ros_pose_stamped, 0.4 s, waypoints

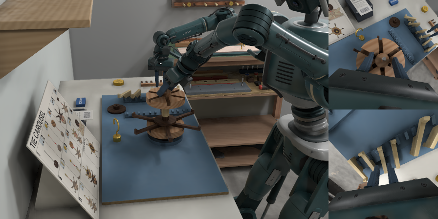R 381 -524 74, 1 1 -100, 92 -38 1, 22. L 447 -169 202, 39 -47 -80, -77 -63 0, 52. Base. Camera 759 1068 756, -22 -87 -44, -97 24 1
right_pose: {position: {x: 0.3808, y: -0.5241, z: 0.0740}, orientation: {x: 0.831, y: 0.557, z: 0.005, w: 0.000}}
right_gripper: {position: 0.0218}
left_pose: {position: {x: 0.4474, y: -0.1687, z: 0.2022}, orientation: {x: 0.856, y: -0.407, z: 0.290, w: 0.135}}
left_gripper: {position: 0.0524}
base: {forward: 0.0000, left: 0.0000, turn_left: 0.000}

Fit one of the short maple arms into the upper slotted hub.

right_pose: {position: {x: 0.3822, y: -0.5250, z: 0.0473}, orientation: {x: 0.833, y: 0.553, z: 0.009, w: -0.001}}
left_pose: {position: {x: 0.4476, y: -0.1687, z: 0.2025}, orientation: {x: 0.856, y: -0.407, z: 0.290, w: 0.134}}
base: {forward: 0.0001, left: 0.0000, turn_left: 0.000}
